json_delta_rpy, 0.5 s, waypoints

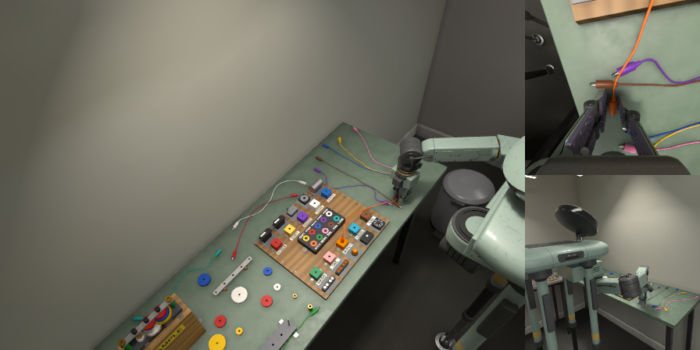R 508 -191 20, 0 0 -100, 99 -17 0, 19. Base. Camera 208 680 1129, 53 -42 -73, -72 -68 -14

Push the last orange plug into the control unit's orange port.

{"arm": {"position": {"x": 0.1, "y": 0.0, "z": -0.1}, "grip": 0.08}, "base": {"forward": 0.3, "left": 0.0, "turn_left": 0.0}}
